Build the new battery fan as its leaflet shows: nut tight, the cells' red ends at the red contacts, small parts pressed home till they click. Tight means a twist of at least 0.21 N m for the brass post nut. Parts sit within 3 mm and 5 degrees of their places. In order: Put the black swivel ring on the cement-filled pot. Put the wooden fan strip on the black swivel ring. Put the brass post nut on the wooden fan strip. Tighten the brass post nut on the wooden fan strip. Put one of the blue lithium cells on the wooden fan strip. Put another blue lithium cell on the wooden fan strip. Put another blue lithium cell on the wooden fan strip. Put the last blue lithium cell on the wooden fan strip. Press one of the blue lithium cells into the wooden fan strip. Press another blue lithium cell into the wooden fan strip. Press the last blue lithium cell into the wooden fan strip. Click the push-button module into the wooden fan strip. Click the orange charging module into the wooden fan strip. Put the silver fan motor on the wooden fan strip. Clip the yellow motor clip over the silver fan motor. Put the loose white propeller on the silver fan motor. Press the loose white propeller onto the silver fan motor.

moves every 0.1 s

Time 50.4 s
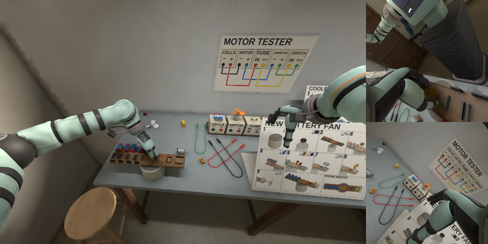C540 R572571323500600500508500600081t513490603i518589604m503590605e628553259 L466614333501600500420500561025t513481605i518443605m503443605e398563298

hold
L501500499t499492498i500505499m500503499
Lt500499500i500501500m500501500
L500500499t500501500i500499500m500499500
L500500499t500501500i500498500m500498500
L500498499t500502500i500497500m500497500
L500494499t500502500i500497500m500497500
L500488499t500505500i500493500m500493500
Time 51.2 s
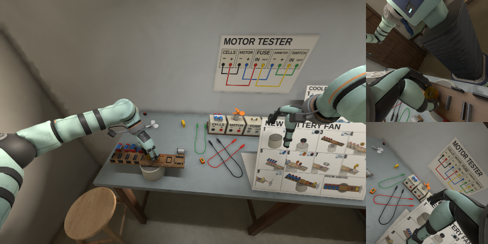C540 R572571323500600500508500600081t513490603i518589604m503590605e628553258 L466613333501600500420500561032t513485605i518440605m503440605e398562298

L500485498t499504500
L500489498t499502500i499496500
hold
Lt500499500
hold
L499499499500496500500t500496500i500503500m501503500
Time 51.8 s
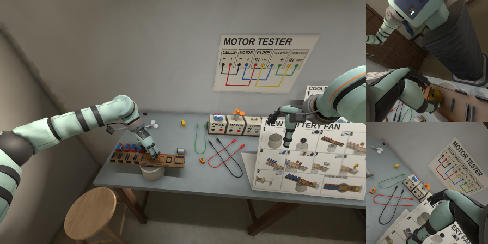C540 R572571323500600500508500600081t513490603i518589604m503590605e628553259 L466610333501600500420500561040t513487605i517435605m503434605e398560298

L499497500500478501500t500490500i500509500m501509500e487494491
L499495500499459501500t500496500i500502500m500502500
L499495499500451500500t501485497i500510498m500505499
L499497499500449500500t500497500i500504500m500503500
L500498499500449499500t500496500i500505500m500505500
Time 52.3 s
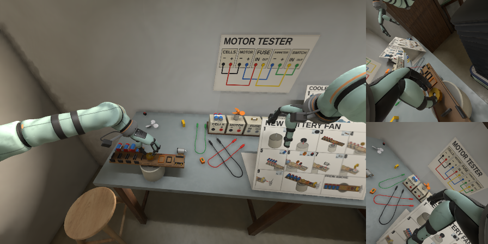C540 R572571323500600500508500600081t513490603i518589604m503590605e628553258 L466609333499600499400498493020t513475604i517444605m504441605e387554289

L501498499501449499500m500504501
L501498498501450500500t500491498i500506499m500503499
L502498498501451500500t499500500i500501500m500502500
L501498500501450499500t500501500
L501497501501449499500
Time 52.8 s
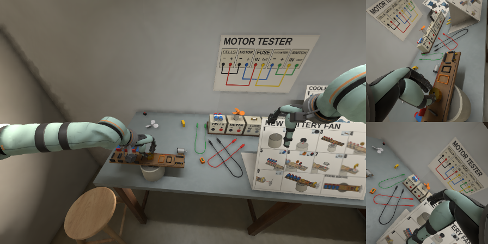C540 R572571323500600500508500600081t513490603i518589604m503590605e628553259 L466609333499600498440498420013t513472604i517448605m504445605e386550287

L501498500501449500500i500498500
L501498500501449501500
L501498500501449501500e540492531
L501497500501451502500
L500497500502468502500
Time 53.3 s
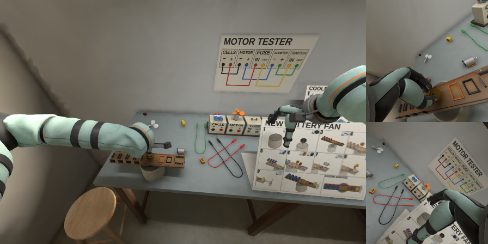C540 R572571323500600500508500600081t513490603i518589604m503590605e628553259 L466609334501600499540499409017t513475604i517445605m504446605e403547302

hold
L499498499500498501500
hold
hold
hold
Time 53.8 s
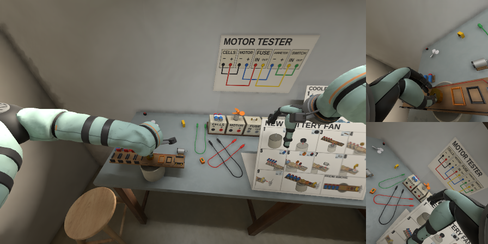C540 R572571323500600500508500600081t513490603i518589604m503590605e628553259 L466609334500600500549500413017t513475604i517445605m504446605e406546303

hold
L500508498
L500517498500503500500
L499512498500519499500
L499509497499537499500
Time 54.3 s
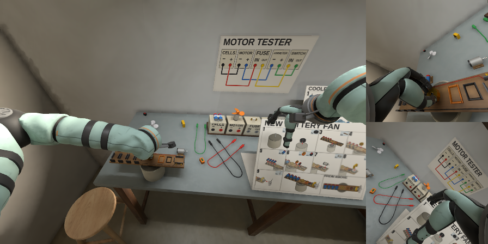C540 R572571323500600500508500600081t513490603i518589604m503590605e627554259 L466612335500600501544501410016t513475604i517446604m503447604e403550302

L498509497498547500500i501499501m500499501
L498509497498552500500t500496499e464506471
L498509497498554500500t501490498i500503500m500501500e469499472
L498510497498553500500t502485495i500507498m500503499e478496478
L497510497498551500500i500506498
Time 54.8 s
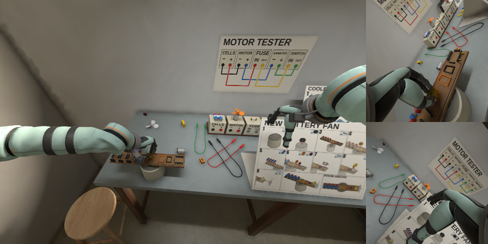C540 R572571323500600500508500600081t513490603i518589604m503590605e627554260 L467612334500600501446500416015t511475604i517447604m503447604e386550289

L497509498498548500500t503488497i500504499m500502500
L497509501499546500500t504491497i500503500m500500501e500508501
L497508501499546500500t504491498m500499501e504522506
L498508501499548500500t503492498i499501501m500498501
L498508501500551500500t502494499i499500501m500497501
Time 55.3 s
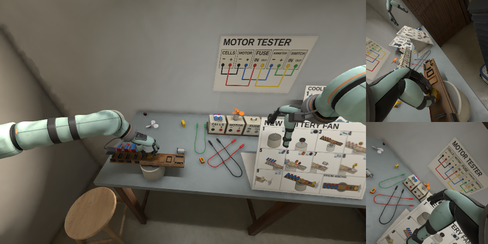C540 R572571323500600500508500600081t513490603i518589604m503590605e627554260 L466612334500600500402500481013t511474604i518448603m504450603e387554290

L499508501500552500500t502495499i500499501
L499508501500549500500t501496499i500499501
L500504501500538500500
L500496500500519501500i500498501m500498501
L500492500500496501500t500495499i500499501
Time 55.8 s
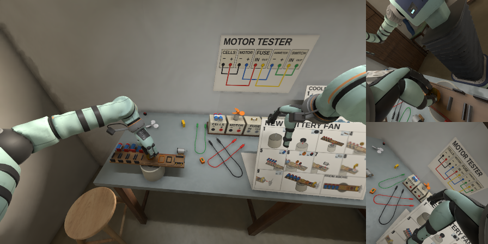C540 R572571323500600500508500600081t513490603i518589604m503590605e628554259 L466611334500600499420501560014t513474604i518447604m504447604e399559299

L501493498501470501500i500501500e481490486
L500496496501454500500t500504501i500499501m500499501e473487478
L499497497501450499500
L499498498500449500500
L500499499500449500500
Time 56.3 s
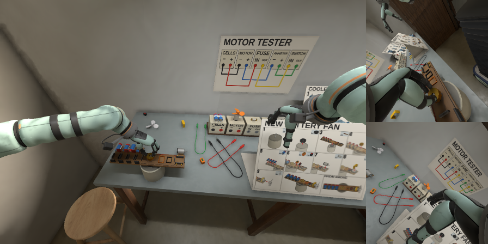C540 R572571323500600500508500600081t513490603i518589604m503590605e628554259 L466610334498600499401498485017t513475604i518446606m504446606e387552289

L501499500501450499500
L501498499501452499500
L501498498501453500500
L501497499501451500500
L501497501502449499500
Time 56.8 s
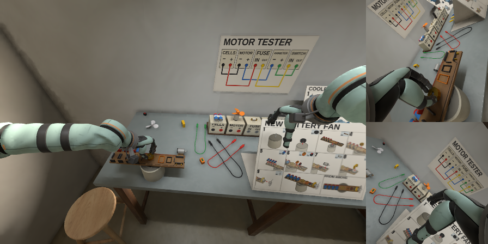C540 R572571323500600500508500600081t513490603i518589604m503590605e628554259 L466610333500600498453498412017t513475604i518445606m504446606e387548289

L501498501502448500500
L501498500501448501500
L501498500501449501500e543490531
L500500500501455502500
L500507500501475502500
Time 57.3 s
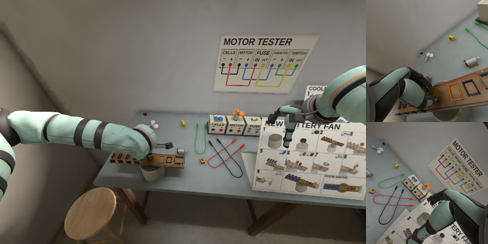C540 R572571323500600500508500600081t513490603i518589604m503590605e627554259 L466611334501600500544499410017t513476604i518445606m504446606e405545302

L500512499500498501500
L498510498499522501500m500499500
L498510497498539500500
L498510497498549500500
L498510498498553500500m500499501
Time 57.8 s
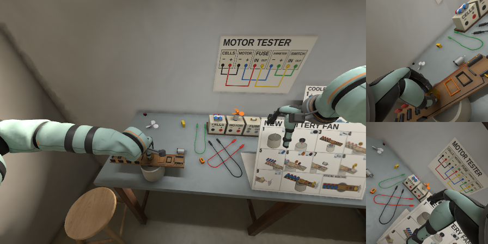C540 R572572323500600500508500600081t513490603i518589604m503590605e627554260 L467612335500600501500501400017t513476604i518447605m504447604e395550297

L497510498498554500500i500498501m500498501e472498474
L497510497498553500500
L497510497498549501500
L496510499499545501500i501496502m500497502
L496509501499544501500t500499500e502509503
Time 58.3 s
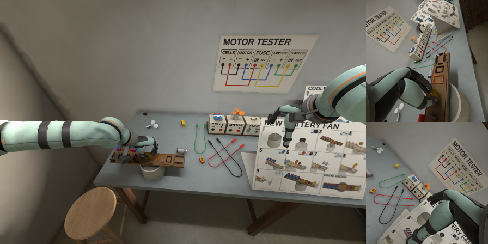C540 R572571323500600500508500600081t513490603i518589604m503590605e627554260 L467612334500600501418500443016t513476604i517448604m504447604e385546288

L496509501499544501500i501494502m500496502e505522507
L496509501499547500500m499495502
L497509500499550500500i501493502
L498509500499551501500t499500500
L499509501500549501500i501493502m499495502
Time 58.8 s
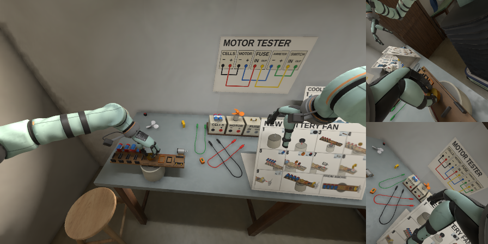C540 R572572324500600500508500600081t513490603i518589604m503590605e628554260 L466612334501600500404501529016t513475604i518448605m503447604e393556295

L499505501500539501500m500495503
L500497500500519501500t498500500i500492503m500494503
L500493499500496501500
L500493498501471501500t500501500i500499500e482489487
L499496497501455501500i500505498m500502499
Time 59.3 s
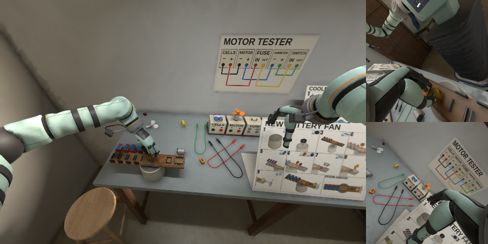C540 R572572323500600500508500600081t513490603i518589604m503590605e628554258 L466610333500600499409500542022t512475604i518440607m503441607e395555295

L499497497501450500500m500504498
L500498498501449500500
L500499500500450500500
L501499500500452499500
L501498499501453499500
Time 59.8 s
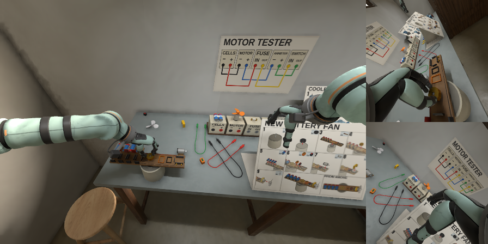C540 R572571323500600500508500600081t513490603i518589604m503590605e628554259 L466611334499600499413498451019t513476604i518445605m503445605e386546287

L501498498501453500500
L501498499501451500500
L500498501502449500500
L501498501502449500500e527501526
L501498501501448501500
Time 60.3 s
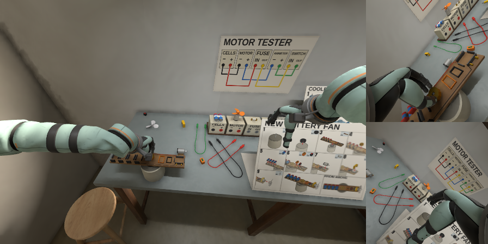C540 R572571323500600500508500600081t513490603i518589604m503590605e628554259 L466610334501600499479499402019t513476604i518445605m503445605e393547294

L500498500500448501500
L500497500501454502500
L500497500501473502500
hold
hold
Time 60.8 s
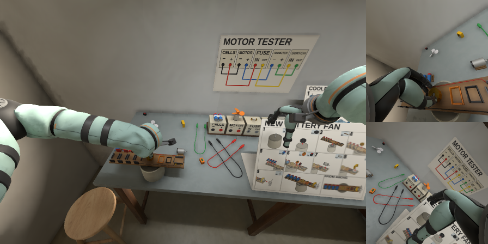C540 R572572323500600500508500600081t513490603i518589604m503590605e627554258 L466610334501600500550499413019t513476604i518445605m503445605e407543303

hold
hold
hold
L500500499
L500507499
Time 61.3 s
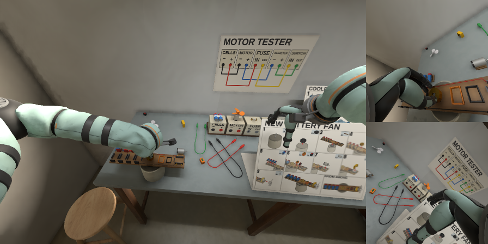C540 R572571323500600500508500600081t513490603i518589604m503590605e628554259 L466610334500600500549500413019t513476604i518445605m503445605e407543304

L500514499500503500500
L499510499500519500500
L499509497499537500500e469515483
L499509498499547499500e461512475
L499509498499552499500i499501500m501500502
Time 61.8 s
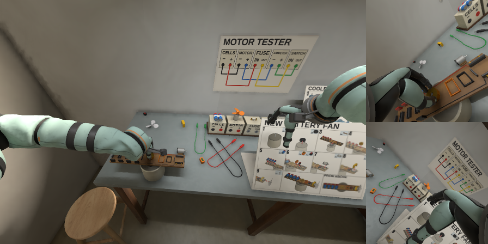C540 R572571323500600500508500600081t513490603i518589604m503590605e627554260 L466612335500600501513501401018t512476604i518445605m503446604e396547298

L498509497499554500500m501499503
L498509497498553500500t501499500
L498509497498549500500
L498509498499545499500i500500501
L497509499499543499500t502498501m501497504
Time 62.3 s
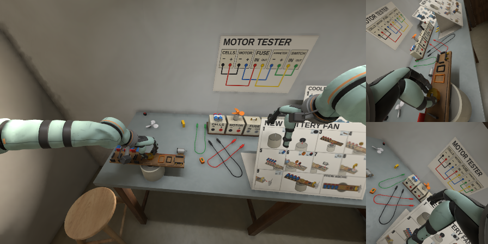C540 R572571323500600500508500600081t513490603i518589604m503590605e627554260 L466612334500600500420500439017t512477604i517447605m503448604e386544288

L497509499499542500500i500499501e501517504
L497509499499543500500m501495504
L497509499499548500500i500498501m500494504
L498509499499551500500i500498500
L498509499499550500500t500498499m500493504
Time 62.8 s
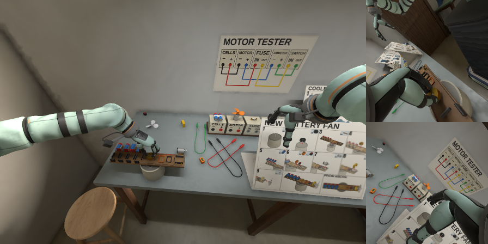C540 R572571323500600500508500600081t513490603i518589604m503590605e627554260 L466612334500600500402500522016t514476605i518446606m504448605e391553294

L499508500499545500500
L499501500500527501500t499498499m500492504
L499494499500506501500m500491504
L499493498500480501500m499491503e488490491
L500495498500459500500t499501500i500501500m499496501e476487481
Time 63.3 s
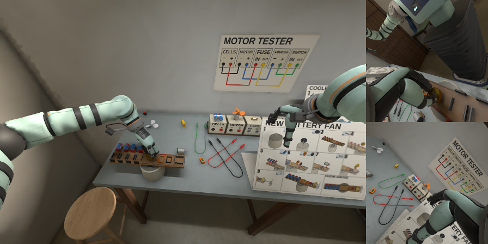C540 R572571323500600500508500600081t513490603i518589604m503590605e627553258 L466610333499600500413500549019t513475604i518445606m504441608e396554296

L499497497500450500500m500503498e475486478
L499498497500449500500m500505497
L500498499501451500500m500505497
L501499500501453500500
L501499499501454499500
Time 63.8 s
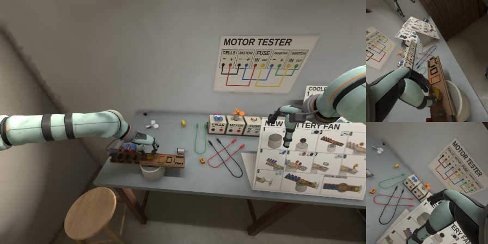C540 R572571323500600500508500600081t513490603i518589604m503590605e628554259 L466610334498600499409498459018t513476604i518446606m503445605e387544288

L501498498501455499500
L501498498501454499500
L501498499501451499500
L500497501501449500500
L501497501501449501500
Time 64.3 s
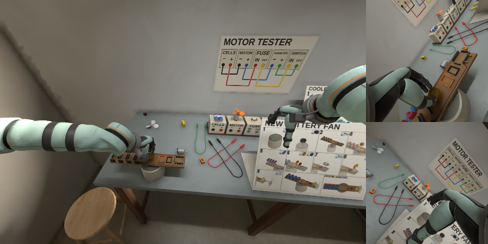C540 R572571323500600500508500600081t513490603i518589604m503590605e628554259 L466610334501600498477499403018t513476604i518446606m503445605e391544292

L501498500501449501500e539493530
L500498500501448501500
L500502500501460502500
L500511499501481502500
L499512499501505501500
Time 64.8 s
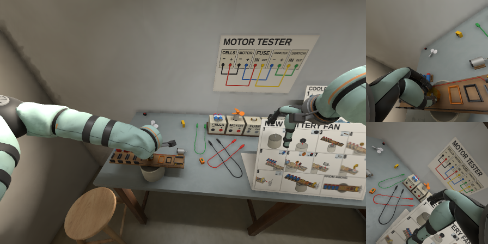C540 R572572323500600500508500600081t513490603i518589604m503590605e627554259 L466612334500600501549500413017t513476604i517447605m503446605e408541304

L498510497499528500500
L498510497498543500500i501498501
L498510498498551500500m500500501e462511474
L498510498498554500500
L497510497498554501500t501500500i500496501
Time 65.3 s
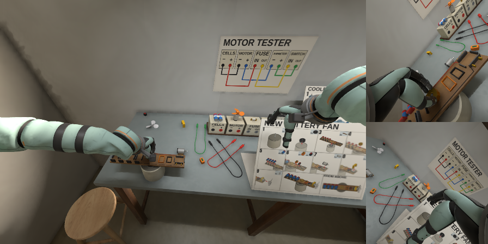C540 R572572323500600500508500600081t513490603i518589604m503590605e628554260 L467612335500600501474501404016t512476605i518448604m503447604e392545294

L497510497498551501500
L497510498498545500500t502499500i500495502m500498502
L496510499499541500500i501494502
L496509500500540500500e500510502
L497510500499541501500i501493503e500528505
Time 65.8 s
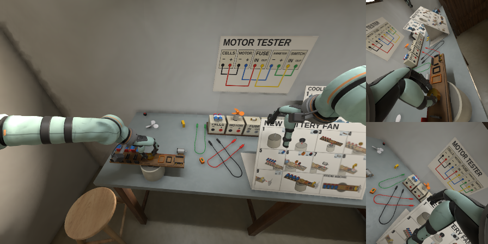C540 R572571323500600500508500600081t513490603i518589604m503590605e627554260 L466612334500600501410501457016t513476605i518448604m503447604e387543289

L497509500499545501500i501493503m500497503e507533511
L497509500499549500500i501492503m500496503
L498510500500551500500t499499500i501491502
L498510500500550501500t499500500m500495502
L499506500500540501500i501490502
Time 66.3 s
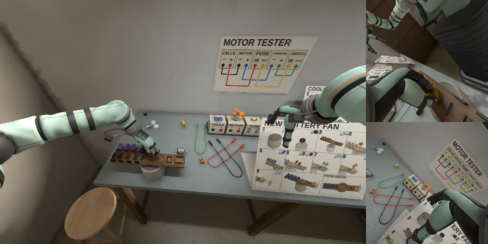C540 R572572323500600500508500600081t513490603i518589604m503590605e628554260 L466612334501600500411501545015t513476605i518448605m504447605e396556298

L499499500500521502500t499500500m500494502
L499493499501498502500i500490502
L500493498501473501500i500496500e482489487
L500496497501456500500i499504499m500500499e475486480
L499498497501450500500i500506499m500503499
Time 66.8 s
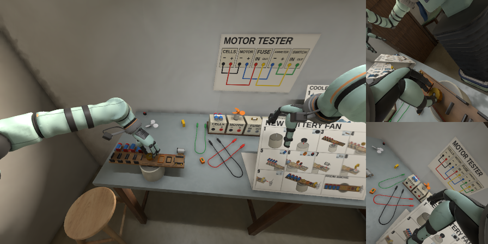C540 R572571322500600500508500600081t513490603i518589604m503590605e628553258 L466610333499600500404499526022t512476605i518440607m504442607e392551293

L499498499501450500500i500506499m500503499
L500498500500452500500
L501498500500455499500
L501499499501456499500
L501498498501456500500
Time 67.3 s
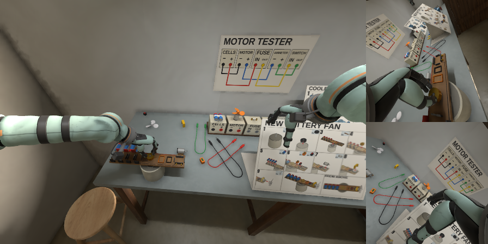C540 R572571323500600500508500600081t513490603i518589604m503590605e628553259 L466611333499600499420499441018t512476605i518446606m504445606e386542287

L501497499501454500500
L500498500502450500500
L500498501502449500500
L501498501501449500500e533498528
L501498500500448501500
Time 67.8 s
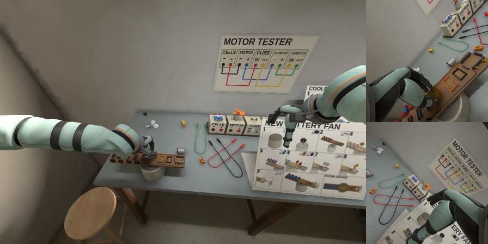C540 R572571323500600500508500600081t513490603i518589604m503590605e628554259 L466611334502600499500499400018t512476605i518446606m504445606e396543296

L500498500501449502500
L500498500501465502500
L500497500501486502500
hold
hold
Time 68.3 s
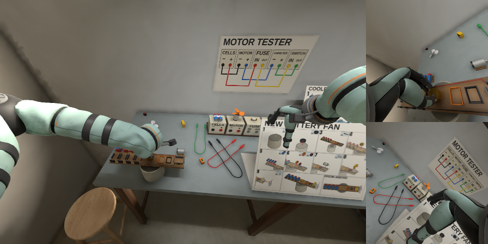C540 R572572323500600500508500600081t513490603i518589604m503590605e627554259 L466610334500600500549500413018t512476605i518446606m504445606e408540304

hold
hold
hold
L499507498
L499514498500503500500
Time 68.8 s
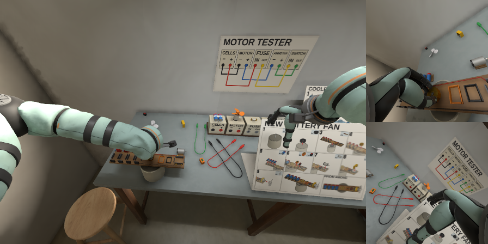C540 R572572323500600500508500600081t513490603i518589604m503590605e627554259 L466612334500600501549501413017t512476605i518447605m504446605e409541304

L499511499500519500500
L499510497498536500500
L498510497498547500500t501500500i500498501e461513476
L498510498498552499500
L498510497497554500500
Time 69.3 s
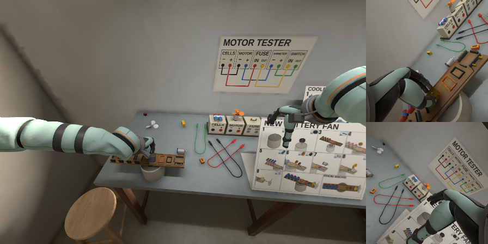C540 R572572323500600500508500600081t513490603i518589604m503590605e628554260 L467612335500600501474501404017t512476605i518448605m504447605e393545295

L498510497498553501500i500497501
L498510497498547500500i500496501e492491490
L497510497498541500500t501500500e499488497
L496510499499539500500i500495502m500498502e501499501
L496510500499539501500t502500500i500494502e499518503
